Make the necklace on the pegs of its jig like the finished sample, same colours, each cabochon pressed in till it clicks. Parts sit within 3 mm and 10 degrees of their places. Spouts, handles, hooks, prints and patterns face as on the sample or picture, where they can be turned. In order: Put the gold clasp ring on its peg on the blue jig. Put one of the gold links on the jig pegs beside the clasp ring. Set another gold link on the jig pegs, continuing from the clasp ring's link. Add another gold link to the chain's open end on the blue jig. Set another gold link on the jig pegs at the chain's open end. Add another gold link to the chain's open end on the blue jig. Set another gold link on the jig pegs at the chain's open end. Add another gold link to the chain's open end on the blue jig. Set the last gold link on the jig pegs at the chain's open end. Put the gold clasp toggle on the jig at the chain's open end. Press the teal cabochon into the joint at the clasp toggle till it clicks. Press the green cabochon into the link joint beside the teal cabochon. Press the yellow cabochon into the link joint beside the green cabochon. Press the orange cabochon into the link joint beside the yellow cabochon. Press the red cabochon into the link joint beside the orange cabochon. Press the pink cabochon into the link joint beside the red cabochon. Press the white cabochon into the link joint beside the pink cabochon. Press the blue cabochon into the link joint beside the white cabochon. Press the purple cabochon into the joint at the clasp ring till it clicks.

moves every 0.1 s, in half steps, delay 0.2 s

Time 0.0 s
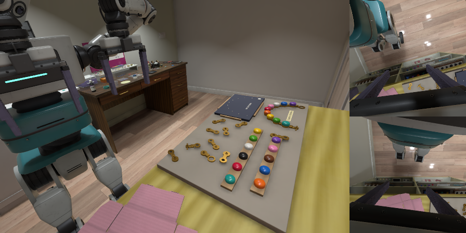C528 R418546346500600500572500569128e372496288 L458545401500600500572500569128e471479475

hold
B500500502
B501500508
B502500516
B504500523
B505500531
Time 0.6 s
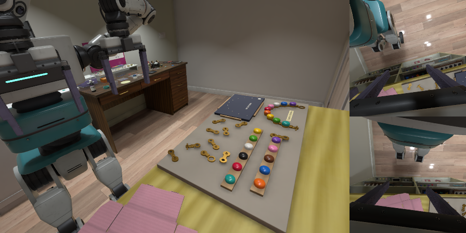C528 R419546347500600500571500571128e375496288 L458545402500600500571500571128e469479477

B506500538
L500500502 B506500545
B507501551
R502500502 B508501557
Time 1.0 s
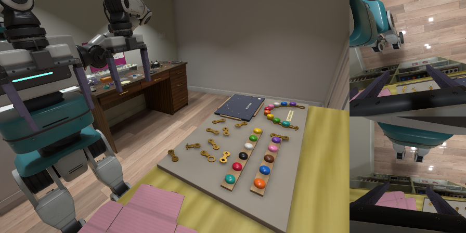C528 R427546351500600500562500578128e390496288 L459545411500600500562500578128e462480487

R502500502 B509500562
B510500567
B511501571
L500500502 B511501574
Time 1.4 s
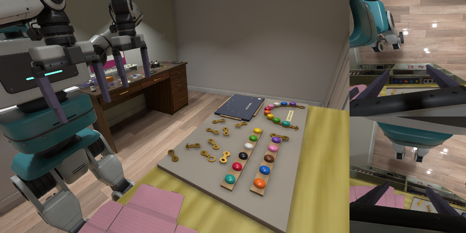C528 R438546362500600500546500589128e414496293 L458545427500600500546500589128e447480501

B511501577
B511501580
B512501581
B512501581
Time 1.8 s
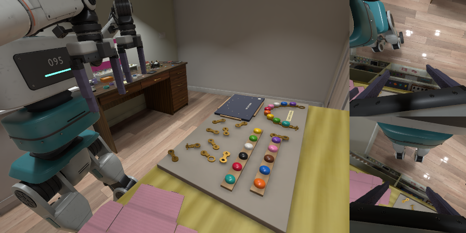C528 R449546377500600500524500597128e442496304 L453545445500600500524500597128e424480515

B512501581
B511501580
B511501578
B511500576
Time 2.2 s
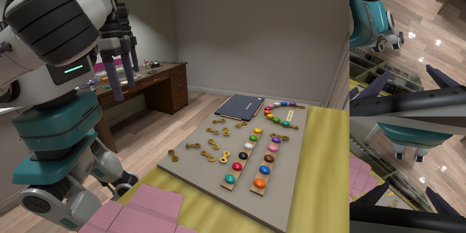C528 R456546395500600500499500600128e467496323 L444545463500600500499500600128e398480523

B511500573
B510501570
B509501565
B509500560
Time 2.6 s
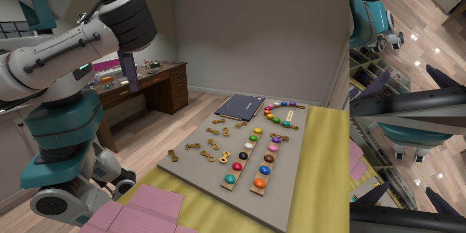C528 R459546413500600500476500597128e486496345 L431545476500600500476500597128e373480524

B508500554
L502500498 B507500548
B506501541
B505500535
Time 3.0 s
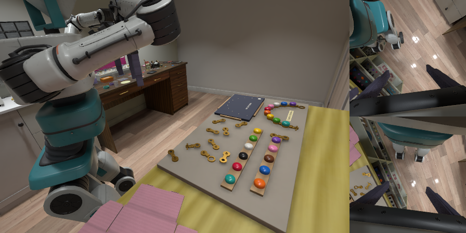C528 R458546427500600500460500592128e496496364 L420545483500600500460500592128e355480521

B504500528
R500500498 B503500520
B502500512
L502500500
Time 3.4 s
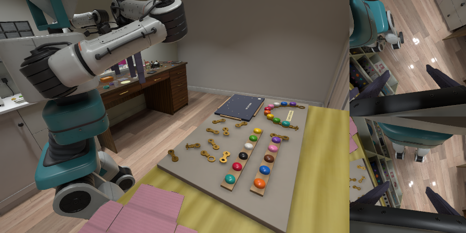C528 R457546434500600500452500588128e500496375 L414545487500600500452500588128e346480518

R502500498 B500500496
B501500488
R500500500 B502500481
B503500474
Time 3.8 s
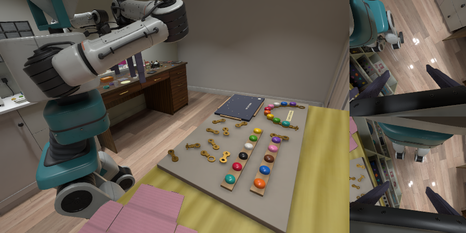C528 R457546433500600500453500588128e501496374 L415545487500600500453500588128e347479519

R500500500 B504500467
B505500459
B506500452
L502500498 B506500446
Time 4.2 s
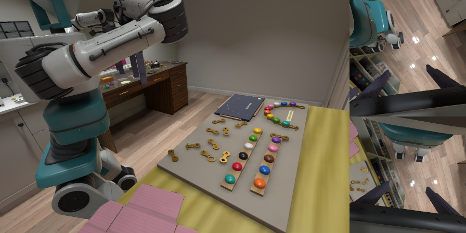C528 R462546427500600500462500592128e499496364 L425545484500600500462500592128e361479523

R500500498 B506500441
R500500498 B507499436
B508499432
B509499428
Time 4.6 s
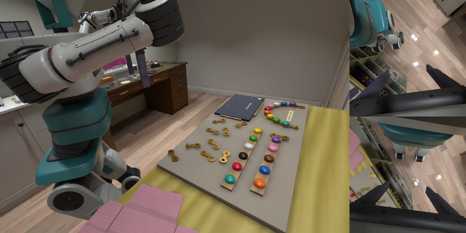C528 R469546414500600500479500598128e494496346 L443545478500600500479500598128e387479527

B509500424
B508500421
L500500500 B508499420
B509499419
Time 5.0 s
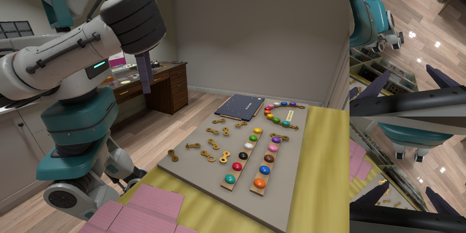C528 R475546397500600500502500600128e483496325 L464545465500600500502500600128e421479526

R500500498 B510499419
B509499419
B509500420
B509500423
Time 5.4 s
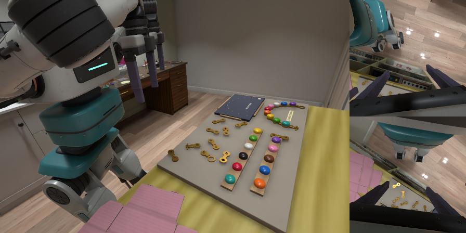C528 R476546377500600500527500596128e466496305 L483546445500600500527500596128e456479515

B508499426
B508499429
B508500432
B507500437
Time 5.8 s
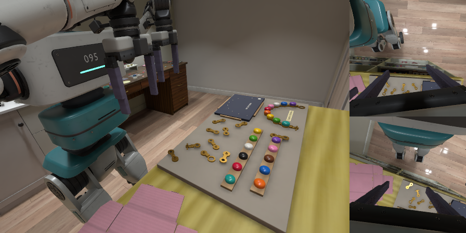C528 R472546359500600500549500587128e446496291 L495545424500600500549500587128e485479498

B506499443
B506499449
R500500500 B505500455
B504500462
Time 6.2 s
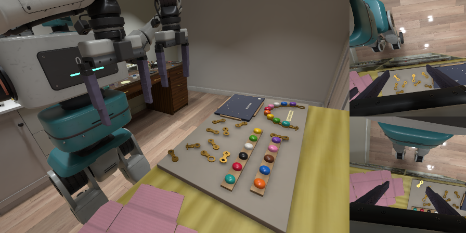C528 R467546346500600500564500577128e429496284 L501545406500600500564500577128e505479481

B503500469
R500500502 L500500502 B503500476
B502500484
L500500502 B501500492
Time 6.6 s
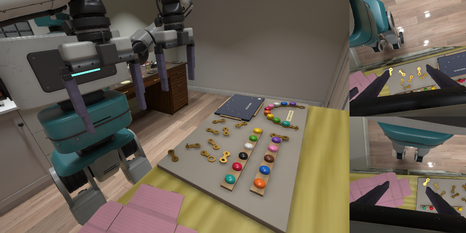C528 R463546340500600500571500570128e419496282 L503545395500600500571500570128e514479470

hold
hold
hold
hold
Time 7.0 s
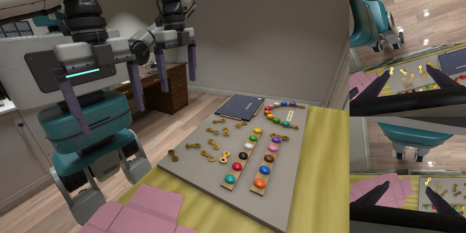C528 R463546339500600500572500569128e418496281 L503545394500600500572500569128e515479468

hold
L502500502500498500500
L508502506498492500500
L511504511498488500500e497516518
L515506515498484502500e495522524
L517508517496480502500e496532528
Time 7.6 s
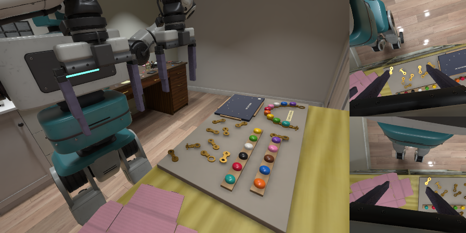C528 R463546339500600500572500569128e418496282 L504546395500600499569501572128e515482471

L517512519496478504500e498542530
L515516519496476504500e500548528
L513520517496474506500e503556524
L509522513498476506500e509560519
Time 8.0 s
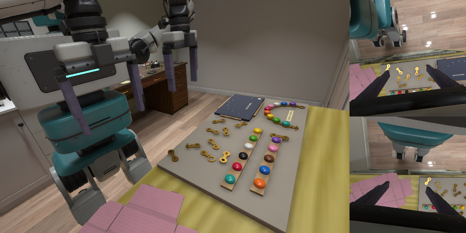C528 R463546339500600500572500569128e418496281 L507548399498600496557505582128e515491477

L506526508498478508500e511564511
L502530502498482508500e514566505
L498530496500484508500e520566495
L494530492502488506500e523564481
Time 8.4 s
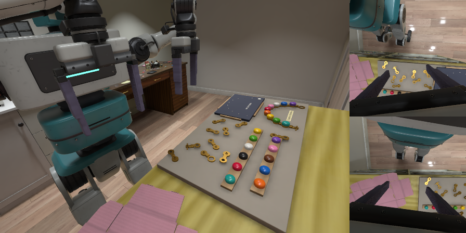C528 R463546339500600500572500569128e418496281 L509553401493599492541511591128e518506480

Re498500500 L491530485502492504500e528562472
L489528479502494502500e530556464
L489522475504496500500e535548452
L489520475506500498500e533534450
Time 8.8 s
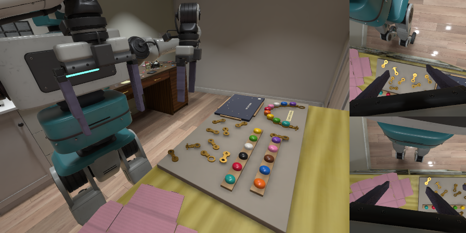C528 R463546339500600500572500569128e418496281 L508560399489599491533512594128e523519474

L491516475506502494500e531524448
L493512478504502492500e527520451
L495508480504502492500e523510451
L497506484504504492500e519504455
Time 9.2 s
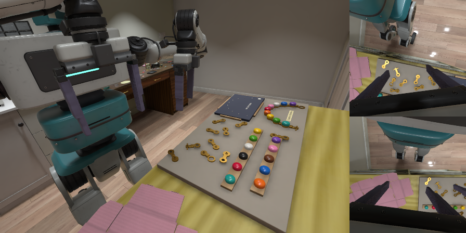C528 R463546339500600500572500569128e418496281 L506564393492600496533507594128e530526462

L499504486504504492500e516498467
L501502490502502492500e511498475
L500500494502500494500e507496478
L500500496
